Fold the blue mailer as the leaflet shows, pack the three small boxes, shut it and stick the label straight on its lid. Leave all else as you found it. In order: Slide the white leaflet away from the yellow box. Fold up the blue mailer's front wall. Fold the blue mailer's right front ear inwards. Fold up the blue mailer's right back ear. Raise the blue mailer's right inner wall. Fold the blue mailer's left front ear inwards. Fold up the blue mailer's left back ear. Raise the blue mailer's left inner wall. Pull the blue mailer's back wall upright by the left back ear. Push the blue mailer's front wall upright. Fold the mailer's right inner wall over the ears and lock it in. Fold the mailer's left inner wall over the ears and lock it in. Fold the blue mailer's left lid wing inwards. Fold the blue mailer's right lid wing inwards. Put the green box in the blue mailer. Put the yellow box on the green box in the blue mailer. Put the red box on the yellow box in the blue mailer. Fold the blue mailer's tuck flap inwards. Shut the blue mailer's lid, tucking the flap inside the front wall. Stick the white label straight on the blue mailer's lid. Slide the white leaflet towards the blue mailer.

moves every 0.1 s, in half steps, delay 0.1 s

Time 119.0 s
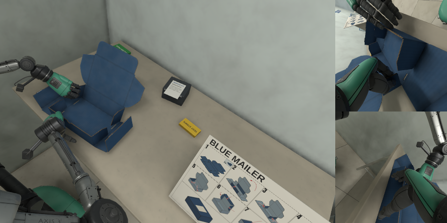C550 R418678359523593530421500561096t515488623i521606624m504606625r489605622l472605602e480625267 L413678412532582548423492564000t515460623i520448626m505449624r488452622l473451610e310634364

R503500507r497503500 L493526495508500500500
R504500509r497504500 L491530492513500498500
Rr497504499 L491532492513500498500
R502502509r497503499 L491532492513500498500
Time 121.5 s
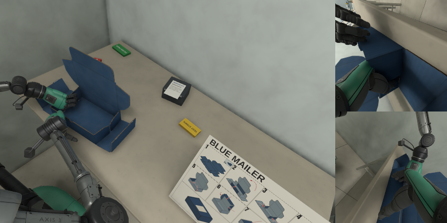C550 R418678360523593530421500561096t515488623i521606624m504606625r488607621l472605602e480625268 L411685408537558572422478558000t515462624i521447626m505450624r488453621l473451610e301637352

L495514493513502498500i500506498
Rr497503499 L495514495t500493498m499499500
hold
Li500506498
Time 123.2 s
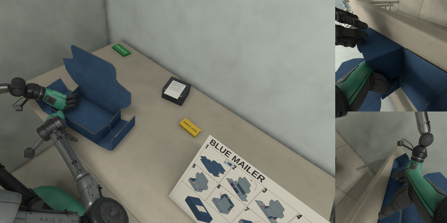C550 R418678360523593530421500561096t515488623i521606624m504606625r487608622l472605602e481625268 L411684408538555575422476557000t516461624i521447626m505451623r488455620l473451610e301638351

R509466487499498504500r498500499
R521466486500494510500r500499500
R531468486501488516500r502498500
R543468488501484525500r502498501
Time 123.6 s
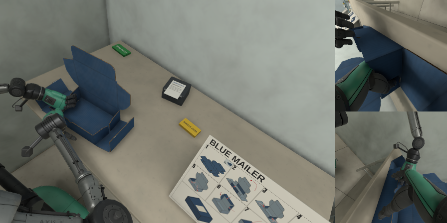C550 R421670357518594531419496559096t515488623i521606624m504606625r485609621l472605602e486619263 L411684408538555574422476557000t516461624i521447626m505451623r488455620l473451610e300637351

R553466488503480529500r502498501
R559466489502480531500
R563468490503482529500
R565470490503484527500 Lt501470485m500505498r501501500
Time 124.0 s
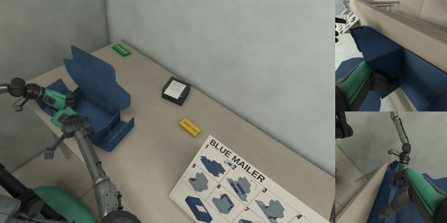C550 R429664355498594533415482549096t515488623i521606624m504606625r487607622l472605602e491608257 L411684408538555574422476557000t516461624i521447626m505451623r488455620l473451610e300637351

R565474488504486523500 L494516499504500499500
R566476484505490517500
R567480482504494513500
R571484481502496509500
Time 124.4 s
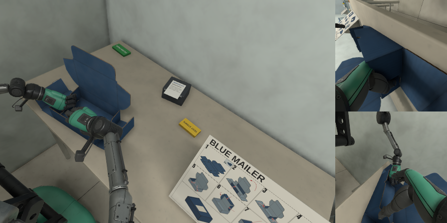C550 R443658352480591535415466540096t515488623i521606624m504606625r487607622l472605602e492602248 L411684408538555575422476557000t515461624i521447626m505451624r489455620l473451610e300638351

R571488481501496506500
R569492489503498507500
R567500501503498507500
R562512518503498507500e501514525
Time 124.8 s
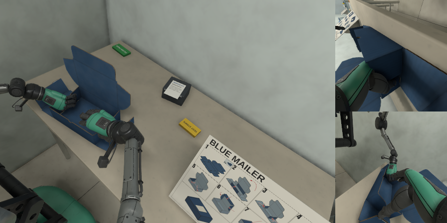C550 R458656349474589537416461537096t515488623i521606624m504606625r487607622l472605602e492601245 L411684408538555575422476557000t515461624i521447626m505451624r489455620l473451610e300638351

R556522535503498507500
R552530549503498507500
R547532552503498507500
R530524536503500505500
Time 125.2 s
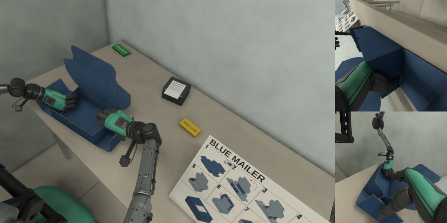C550 R468660355470587538417456535096t515488623i521606624m504606625r487607622l472605602e492606252 L411684408538555575422476557000t515461624i521447626m505451624r489455620l473451610e300638351

R511510516
hold
hold
hold
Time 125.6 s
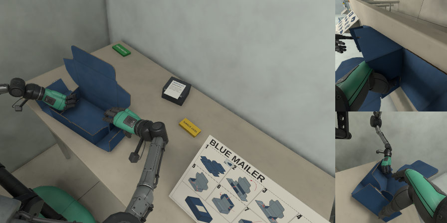C550 R471662360468586539418454534096t515488623i521606624m504606625r487607622l472605602e491610258 L411684408538555575421476557000t515461624i521447626m505451624r489455620l473451610e300638351

R504530511503500507500
R508560520508498514500
R508578524509498518500
R505572525509500516500e468546559
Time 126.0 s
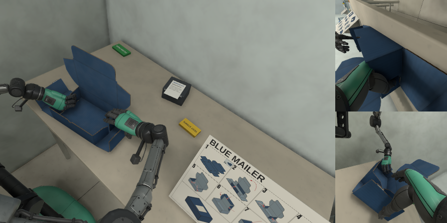C550 R472670362462583542421448532096t515488623i521606624m504606625r487607622l472605602e487617264 L411684407538555575421476557000t515461624i521447626m505451624r489455620l473451610e300638351

R489556526508500514500e472536552
R472538527506498509500e476526540
R465518524505498507500e483518523
R467500522503500505500
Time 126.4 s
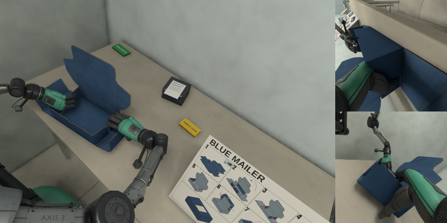C550 R469680367454577545426439528096t515488623i521606624m504606625r487607622l472605602e482623273 L411684407538555575422476557000t515461624i521447626m505451624r489455620l473451610e300638351

R472480517505498507500
R477464514508498512500
R480458510511496518500e485516503
R482460509514494523500t500504501e476524510
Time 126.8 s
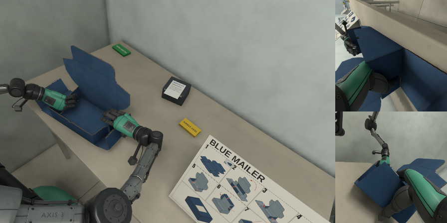C550 R464675370450572548429434525096t515485622i521606624m504606625r487607622l472605602e481624273 L411684407538555575422476557000t516461624i521447626m505451624r489455620l473451610e300638351

R482464509515492527500e469528523
R484468507518492532500t500504501e465528532
R486472509518492532500t500503501e462526537
R482478509515494527500e464524538 Lt500470485m500504498r500502499
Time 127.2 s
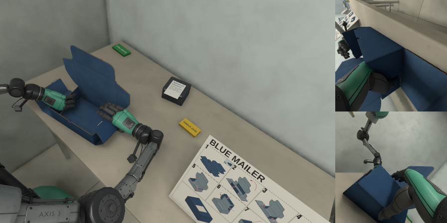C550 R460667372435555552443419513096t515486622i521606624m504606625r487607622l472605602e474629279 L411684407538555575421476557000t516461624i521447626m505451624r489455620l473451610e300638351

R473486515t500504501e471520521
R468494518502498502500
R477498514498500498500t501505501
Rt501504501
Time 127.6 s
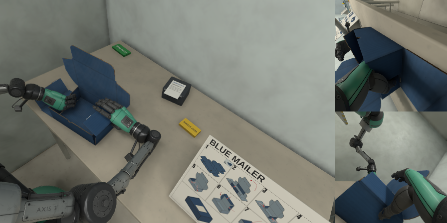C550 R455664374430547553449415508096t515488623i521606624m504606625r487607622l472605602e470632281 L411684407538555575421476557000t515461624i521447626m505451624r488456620l473451610e300638351

hold
hold
Ri500498501m500498500r500498500l500498501
Ri501498501m500485501r500491501l500490505
Ri501486504r499485503l496488506
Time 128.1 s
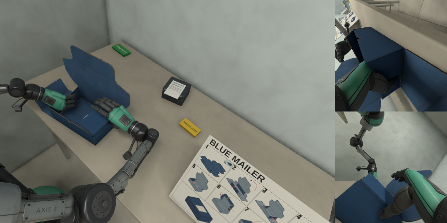C550 R455664375430548553449415509096t515488623i521605625m504604625r487605622l472603603e471632281 L411684407538555575421476557000t515461624i521447626m505451624r488456620l473451610e300638351

Ri502485504m499489502r496485502l497487505
Ri502485503m498493503r497485501l497487504
Ri501485502m499492502r499485500l498487503
Ri500485501m500490501r501487500l499487502
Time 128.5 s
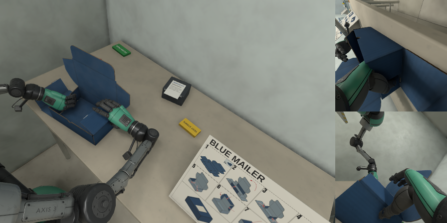C550 R455664375430548553449415509086t515488623i523589629m503590628r484587624l468587610e471632281 L411684407538555575422476557000t515461624i521447626m505451624r488456620l473451610e300638351

Ri499485500m501489500r501488500l500487501
Ri498485499m501490500r501489499l501487500
Ri498485498m500490500r501489499l503488499
Ri499488498m500490499r502490499l504489499
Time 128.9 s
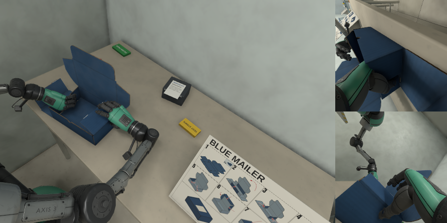C550 R455664375430548553449415509068t515488623i522567629m503575629r485569624l468568611e470632281 L411684407538555575422476557000t515461624i521447626m505451624r488456620l473451610e300638351

Ri500492498m500490499r502490498l504491498
Ri500495498m501490498r501491498 Lt499470485m500503498
R497502504497502495500i500497499m501490498
R493504507492502488500i500498499m501490498
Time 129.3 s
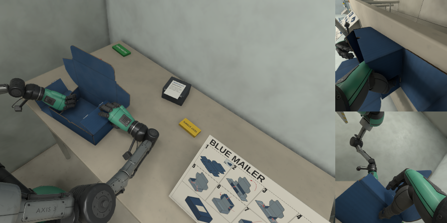C550 R455664375430548553449415509056t515488623i521556626m504562627r487556622l472557609e471632280 L411684407538555575422476557000t515461624i521447626m504451624r488456620l473451610e300638351

R488504508489504482500
R488504510488506479500m500497499
R486506509486506477500
R486510511485506475500
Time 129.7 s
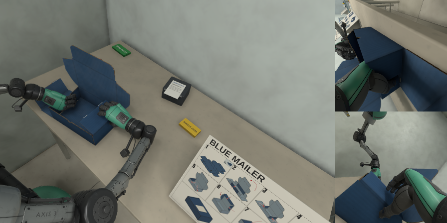C550 R453665376437558551440422516050t515490623i521554625m504554626r487555621l472557609e472632277 L411684407538555575421476557000t515461624i521447626m504451624r488456620l473451610e300638351

R486512511485506473500
R485512513483508472500
R485514513481508470500i499500500
R487516514481508470500
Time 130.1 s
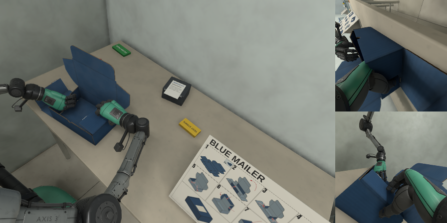C550 R451668378452574546428437527049t515490623i521554625m504554625r487555621l472557609e476630273 L411684407538555575421476557000t515461624i521447626m504451624r488456620l473451610e300638351

R489518512483506470500
R492520511483508470500i500499500e521474506
R494520511488508469500
R497522507494508470500i501499500
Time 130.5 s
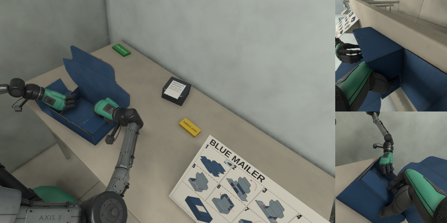C550 R450672379472588538418457538049t515490623i520554625m504554625r487555621l472557609e480625273 L411684407538555575421476557000t515461624i521447626m504451624r488456620l473451610e300638351

R499528504502506470500i501500500
R504532501512506472500i501501500
R504526501515504476500i501502500
R502516500i500503501
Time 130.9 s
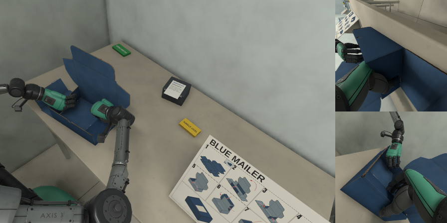C550 R450677380493592540413475542048t516491623i521553625m504554625r487555621l472557609e482623272 L411684407538555575421476557000t515461624i521447626m504451624r488456620l473451610e300637351

Ri499503501
Ri498502501
Ri498500500
Ri499497499 Lt498471485m500503499r501503498
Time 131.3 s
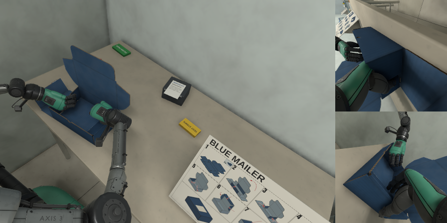C550 R451679380498590543412478542049t516491623i520557626m504554625r487555621l472557609e482623271 L411684407538555575421476557000t515461624i521447626m504451624r488456620l473451610e300637351

Ri500495498
Ri501493498
R502502502i501492497
Ri501492497 Lt499471486r500502499
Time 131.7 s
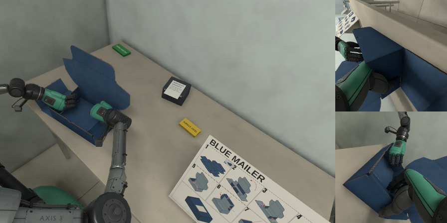C550 R451679380498590543412478542048t516491623i521555626m504554625r487555621l472557609e481623271 L411684407538555575421476557000t515461624i521447626m504451624r489456620l473451610e300637351

hold
hold
R508504500512500492500i500496499
R513508496526500483500i499497499
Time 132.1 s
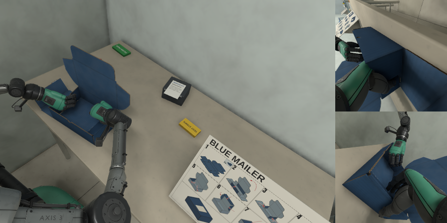C550 R451679381498590544412478542047t516491623i522553625m504554625r487555621l472557609e481624271 L411684407538555575421476557000t515461624i521447626m504451624r488456620l473451610e300638351

R517510495531502477500i498498499
R519510498531502477500
R516508499526500483500i498497499
R510506500516500489500i498496499
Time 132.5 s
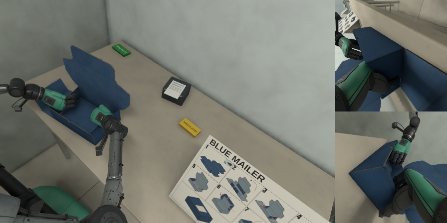C550 R454680381510579561409482538048t516491623i520555625m504554625r487555621l472557609e481625265 L411684407538555575421476557000t515461624i521447626m504451624r488456620l473451610e300637351

Ri499496499
Ri501495499
R500500502i502495499 L500500502500500500500
Ri502495498
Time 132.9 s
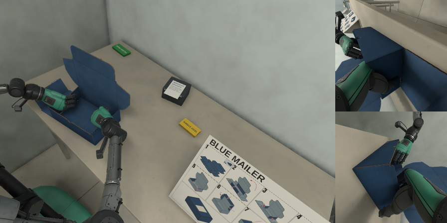C550 R454680381512575565409483537048t516491623i521553626m504554625r487555621l472557609e480626262 L410684407537556574422476557000t515461624i521447626m504451624r488456620l473451610e300637351

Ri502498499 L502502502
Ri502502500
Ri501504500
Ri499505500
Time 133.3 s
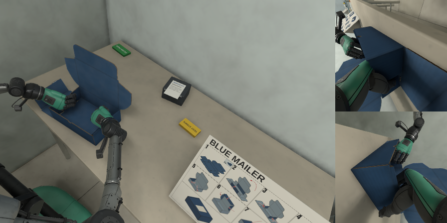C550 R454680381513575565409483538047t516491623i523553625m504554625r487555621l472557609e480626262 L411684407538555574421477557000t515461624i521447626m504450624r488455620l473451610e300637351

R500502500i498505501
R504504499505502495500i498502501 L498510500
R511508496512504488500i497494499 L496514497504500501500
R513510494518504483500i498494499 L496518497
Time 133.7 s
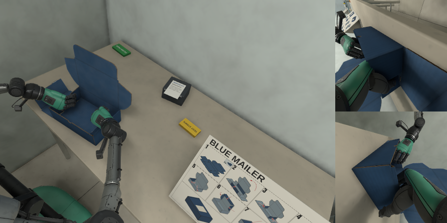C550 R455681381515574566409484538050t516491624i521559626m504554625r487555621l472557609e480626262 L411684407538555575421477557000t515461624i521447626m504450624r488455620l473451610e300637351

R515510497518504481500i500494499 L496522497504502501500
R517508497510510482500i502493499 L494524497
R517508497501518482500i502492498 Lt505469484m501506496r500501500
R517508497494522480500i501488496 L494522497
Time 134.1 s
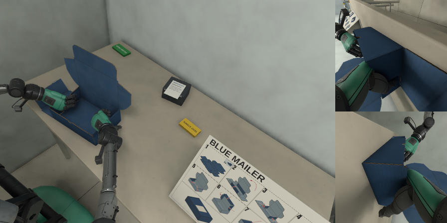C550 R457682380526565571409491541051t516491624i521559627m504555625r487555621l472557609e479627258 L411684407538554575421476557000t515461624i521447626m504451624r488455620l473451610e300637351

R517508495492524480500i500487496
R522510494488528479500m500498499
R524510492488528479500m500497499
R524508494491522484500m500495498
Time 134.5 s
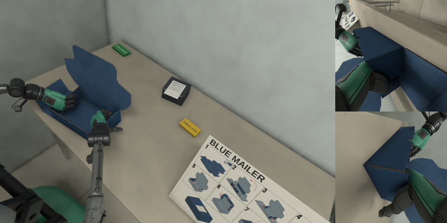C550 R459683378545564562417505555050t516491624i523557627m504556626r487555621l472557609e473633255 L411684407538554575421476557000t516461624i521447626m505451624r488455620l473451610e300638351

Rm500494498
R518504500497506495500m501493497
R516504499498504498500m501491496r501499500
Rm501490496
